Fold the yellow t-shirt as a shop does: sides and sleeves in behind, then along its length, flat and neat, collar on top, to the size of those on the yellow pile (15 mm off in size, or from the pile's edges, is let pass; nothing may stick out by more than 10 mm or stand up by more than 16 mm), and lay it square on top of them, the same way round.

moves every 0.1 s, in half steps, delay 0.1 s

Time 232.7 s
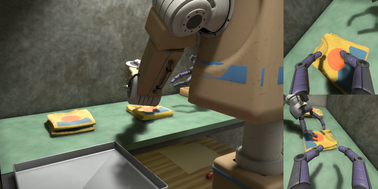C515 R542565551412547496488487598040t500471646i500528647e627534507 L508582534513569571591521463049t500533646i500467646e502546425

R528494487484502512500 L513520488500484480500
R516494488489500508500 L509518491499484481500
R507496490 L505514494500486483500
R502496493498500501500 L502510496501490487500
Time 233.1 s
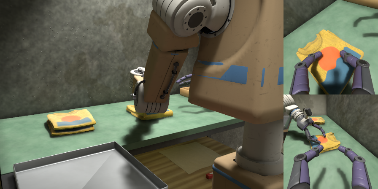C515 R547564549408538491490499600041t500471646i500528647e632536507 L511587532514568572597506475049t500533646i500467646e506550422

L499506496500494493500
hold
hold
hold
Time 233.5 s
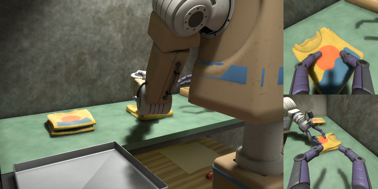C515 R548564549408537491490500600041t500471646i500528647e632536507 L512589531515567573598500480049t500533646i500467646e508551422

hold
hold
R498494494 L497496500
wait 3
L499500496
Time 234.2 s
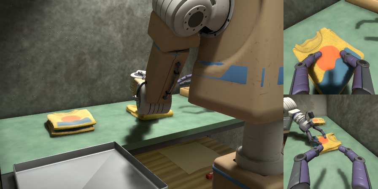C515 R548564549408537491490500600041t500471646i500528647e632536507 L511589532515567573598500480049t500533646i500467646e507550422

L499504496
L498508494
L499508496
L499506496
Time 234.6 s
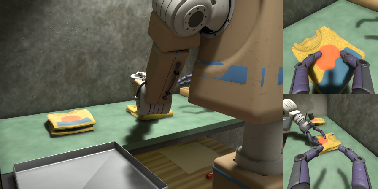C515 R548564549408537491490500600041t500471646i500528647e632536507 L511591531515567573598500480049t500533646i500467646e507551422

L500504497
L499504496
L499504498
L498504497i500499500
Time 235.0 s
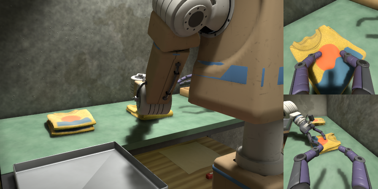C515 R548564549408537491490500600041t500471646i500528647e632536507 L511592531515567573598500480049t500533646i500468646e507551422

L500504497
L499504496
L500496497
hold
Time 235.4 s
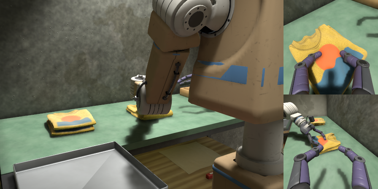C515 R548564548408537491490500600041t500471646i500528647e632536507 L511593531515567573598500480049t500533646i500467646e507551422

hold
hold
L499498496i500499501
hold
Lt500501499
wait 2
L499498498i500499500
L499500498499502498500
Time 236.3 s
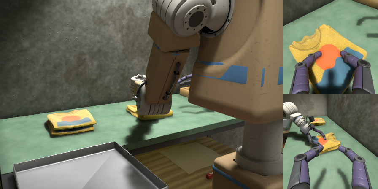C515 R548564549408537491490500600041t500471646i500528647e632536507 L511593531515567573598500480050t500534645i500467647e507551422

L498500494t500500501
L497498490500500500500
L497498482i500499500
L496498474
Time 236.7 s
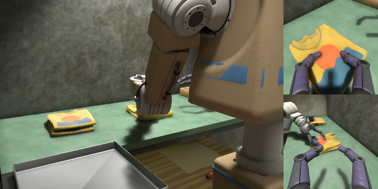C515 R548564549408537491490500600041t500471646i500528647e632536507 L511593531516567573598500479050t500534646i500467647e507551421

L492500466i500499499
L492500459
L492500451
L490498445
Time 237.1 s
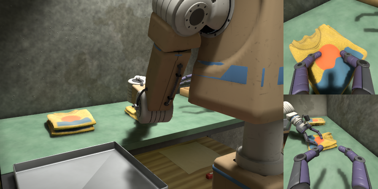C515 R548564549408537491490500600040t500471646i500528647e632536507 L510593523516567573598500479051t500534646i500467646e508555416

L490498443
L488500439
L488500442i500500501
L489500441
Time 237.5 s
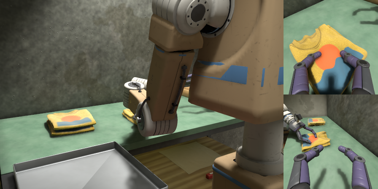C515 R548564548408537491490500600040t500471646i500528647e632536507 L507593512515567573598500479051t500534646i500466646e509560406

L489500441i500501501
L488500439
L488498439
L491500440e493508460
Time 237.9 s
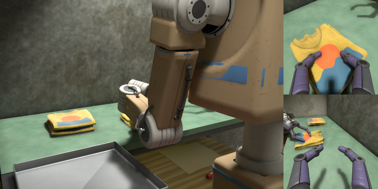C515 R548564548408537491490500600041t500471646i500528647e632536507 L505593500515567573598500479050t500534646i500467647e510563397

L489500441e492506459
L489500441
L489500441
L489498441
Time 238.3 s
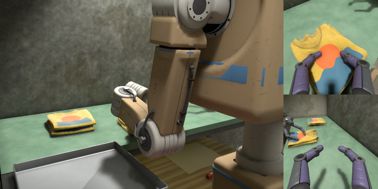C515 R548564548408537491490500600040t500471646i500528647e632536507 L503593487515567573598500479050t500534646i500467647e510565387

L489498441
L490500443i500500499
L489500448
L491500454
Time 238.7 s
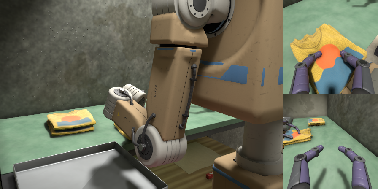C515 R547564548408537491490500600041t500471646i500528647e632536507 L501593475515567573598500479050t500534646i500468647e509565378

L493498463i500499500
L496498471e484496475
L496500478e481496477
L498498487t500499500e483496483
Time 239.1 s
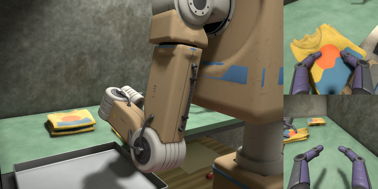C515 R547564548408537491490500600040t500471646i500528647e632536507 L499593468516567573598500479050t500534646i500467646e507565371

L500498493e489498491
hold
Li500499501
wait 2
R500488497e501488502 L500490497e490490497
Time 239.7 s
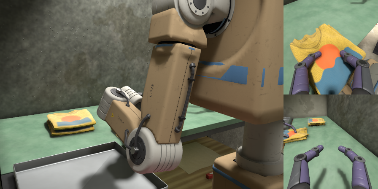C515 R547564548408537491490500600041t500471646i500528647e632536507 L499593467516567573598500479050t500533646i500466647e505564368

R500472497e505472504 L500476497t500501500e481472494
R500458497e505458504 L502460499e477458492
R502448496e505452504 L499448498i500501500e474452494
R502446496e505450504 L499446498e475450496
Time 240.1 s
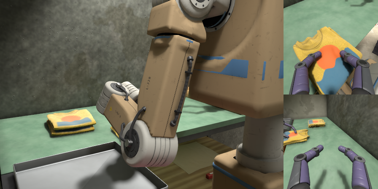C515 R547559548408537491490500600041t500471646i500528647e633531507 L499589467516567572598500479051t500534646i500466647e502559367

R500450497e502450503 L502448499e480452497
R500456497e500452503 L502456499e488454497
R500456497e502452503 L500458497e488454497
R502462496e502454503 L500464497e491454494
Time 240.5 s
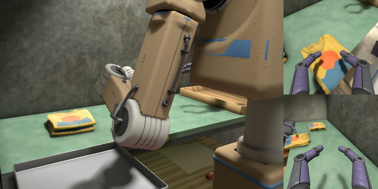C515 R547549548408537491490500600041t500471646i500528647e634521507 L499578467516567572598500479050t500534646i500467647e498548365

R502476496e501462502 L502476499e494464495
Le495482496
hold
L500498497
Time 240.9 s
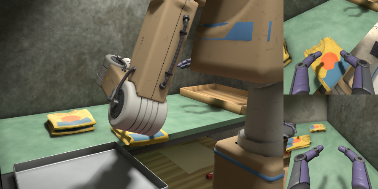C515 R547544548408537491490500600041t500471646i500528647e635514507 L499573467516567572598500479050t500534646i500467647e496541364

hold
hold
L500500490t500511500i500488500
L499502481500502503500t500519500i500481500
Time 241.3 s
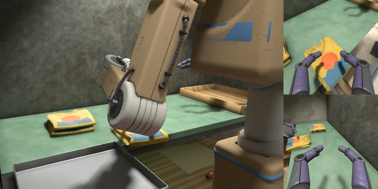C515 R547544548408537491490500600041t500471646i500528647e635515507 L499573467516567572598500479051t500534646i500467647e496541364

L497500480499504508500
L496500481498506511500i500490499
L497502482498506514500
L497502485497508517500
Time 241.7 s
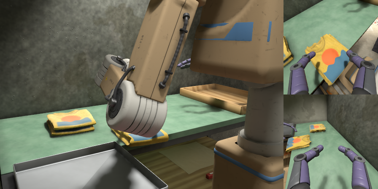C515 R547544548408537491490500600041t500471646i500528647e635515507 L498574463514569571597506476087t500552646i500449647e496540360

L499500486497510520500
L499500486497510520500
L501500487497512522500
L502500489496512525500
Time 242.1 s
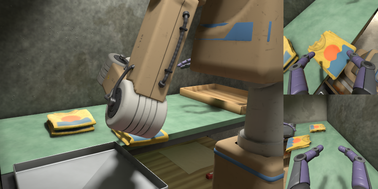C515 R547544548408537491490500600041t500471646i500528647e635515507 L498575460509572569593519469088t500553646i500448647e496539358

L503498490494512526500
L506498491494514526500
L504500492496514528500
L507502492496514528500
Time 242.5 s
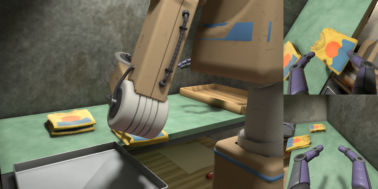C515 R547544548408537491490500600041t500471646i500528647e635515507 L498575459501576565584535458088t500553646i500448647e497540358

L510502490496514528500
L513504491497514530500
L513506491497514530500
L512508489494514529500e551502482
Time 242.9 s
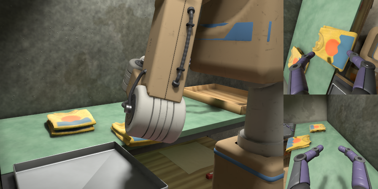C515 R547544548408537491490500600040t500471646i500528647e635515507 L500577457492577563570550448088t500553646i500448647e504541355

L509512489496512528500e551506495
L509516489496510528500
L507518490496510525500
L507518492496510525500
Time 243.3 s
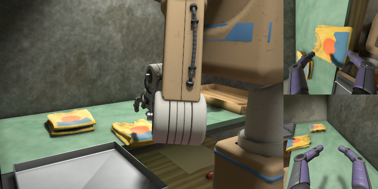C515 R548544548408537491490500600041t500471646i500528647e635515507 L503580455483577561554559440088t500553646i500448647e514542353

L506520495497508522500
L508524497497508520500
L508526497497506517500
L506528498498504514500
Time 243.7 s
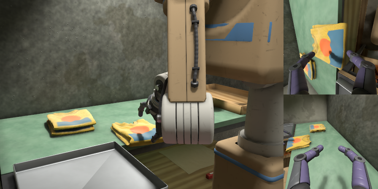C515 R548544548408537491490500600041t500471646i500528647e635515507 L505585455476576561540565435088t500553646i500448647e519542354

L506526498499504508500
L503526498
L500526500
L496526505500500500500
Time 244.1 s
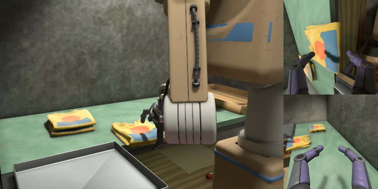C515 R548544548408537491490500600041t500471646i500528647e635515507 L506591455473575561535566434088t500553646i500448647e520542355

L493520510
L492514513
L492508513
L492502516
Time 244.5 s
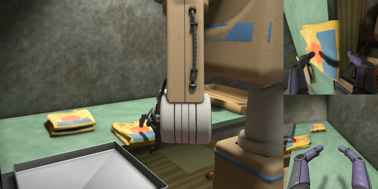C515 R548544548408537491490500600041t500471646i500528647e635515507 L504596458473575560535566434088t500553646i500448647e518543357

L492498516
L490498517
L490498520
L491496519
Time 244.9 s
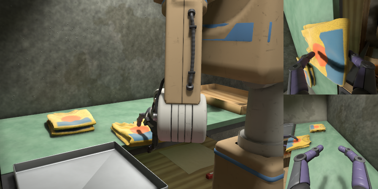C515 R548544548408537491490500600041t500471646i500528647e635515507 L502596462473575560535566434088t500553646i500448647e517544360

L494496512
hold
hold
hold
hold
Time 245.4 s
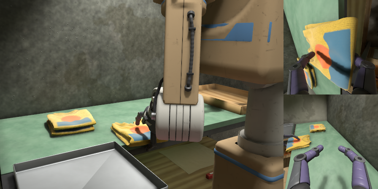C515 R548544548408537491490500600041t500471646i500528647e635515507 L501596464473575561535566434088t500553646i500448647e517544363

hold
L500500500
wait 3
L501496494t500493500i500505500
L501494492
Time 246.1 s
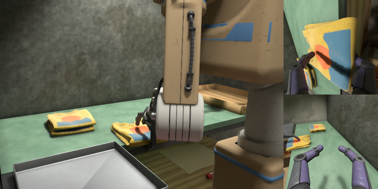C515 R548544548408537491490500600041t500471646i500528647e635515507 L501597464473575560535566434088t500553646i500448647e517545363

L503494490i500505500
L502494493t500499500i500505500
L502492493i500505500
L502492493t500504500i500505500
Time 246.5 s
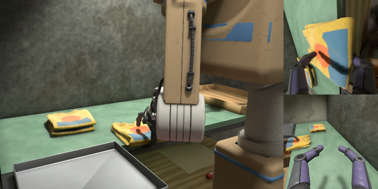C515 R548544548408537491490500600041t500471646i500528647e635515507 L501596463473575560535566434076t500546646i500453647e517544362

L502492493t500504500i500505500
L501490494i500505500
L502490496i500505500
L504492495i500505500
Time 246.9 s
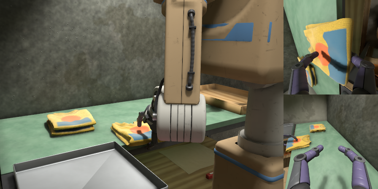C515 R548544548408537491490500600041t500471646i500528647e635515507 L502594462473575560535566434074t500550646i500459647e517544361

L502492493i500505500
L502492493i500505500
L502492493i500505500
L502490493i500505500
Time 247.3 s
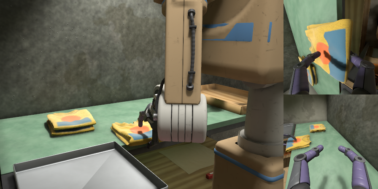C515 R548544548408537491490500600041t500471646i500528647e635515507 L502593461473575561535566434069t500550646i500465647e518544360

L501490494i500505500
L501492494i500505500
L502496493i500505500
L502498493i500505500
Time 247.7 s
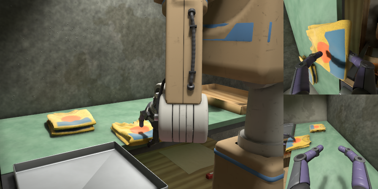C515 R548544548408537491490500600041t500471646i500528647e635515507 L503592460473575560535566434063t500550646i500470647e518544360

L501498494501500502500i500505500
L501498494i500505500
L502500493i500505500
L502500493i500505500
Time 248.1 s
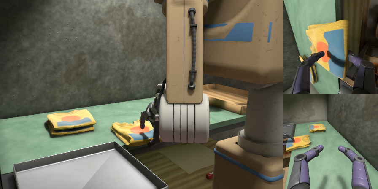C515 R548544548408537491490500600041t500471646i500528647e635515507 L503592459473575561534566434058t500550646i500476647e518544359

L502502493i500505500
L502502493i500505500
L502502493i500505500
L502502493i500505500
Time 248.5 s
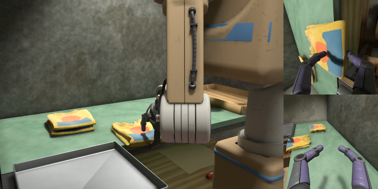C515 R548544548408537491490500600041t500471646i500528647e635515507 L504592458473575561534567434052t500550646i500482647e519543358

L502502493i500505500
L501502494i500505500
Li500505500
L500498497i500505500
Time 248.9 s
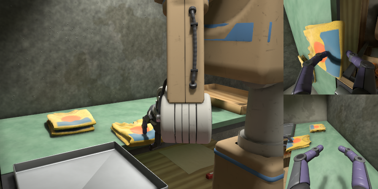C515 R548544548408537491490500600041t500471646i500528647e635515507 L504593458473575561535567434046t500550646i500487647e519543357

Li500505500
Li500505500
Li500506500
Li500506500
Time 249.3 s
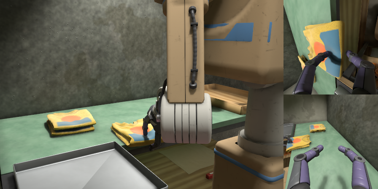C515 R548544548408537491490500600041t500471646i500528647e635515507 L504593457473575561534567434041t500550646i500493647e519543357

Lt500498500i500504499
Lt500491500i500508496
Lt500494500i500503500
Lt500495500
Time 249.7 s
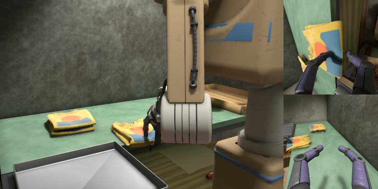C515 R548544548408537491490500600041t500471646i500528647e635515507 L504593457473575561534567434032t500548646i500499646e519543357

Lt500495500
hold
Lt500495500
Lt500495500
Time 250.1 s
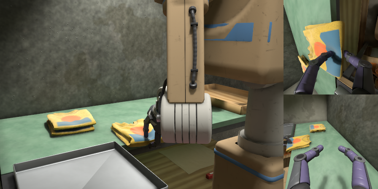C515 R548544548408537491490500600041t500471646i500528647e635515507 L504593457473575561534567434024t500540646i500500647e519543357

Lt500495500
Lt500495500
Lt500495500
Lt500495500
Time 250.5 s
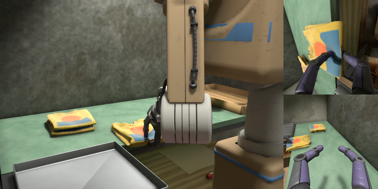C515 R548544548408537491490500600041t500471646i500528647e635515507 L504593457473575561534567434018t500535646i500500647e519543357

Lt500495500
Lt500494500
Lt500494500
Lt500494500
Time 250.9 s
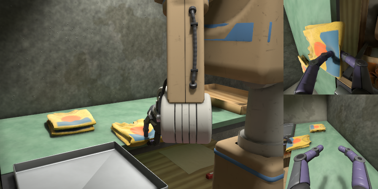C515 R548544548408537491490500600041t500471646i500528647e635515507 L504593457473575561534567434012t500529646i500500647e519543357

Lt500494500
Lt500494500
Lt500494499
Lt500493499
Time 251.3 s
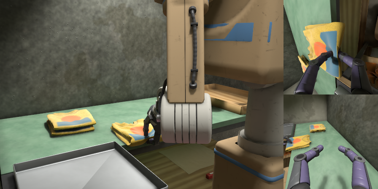C515 R548544548408537491490500600041t500471646i500528647e635515507 L504593457473575561534567434006t500522647i500499647e519543357

Lt500493499i500501499
hold
Lt500494500
Lt500494500
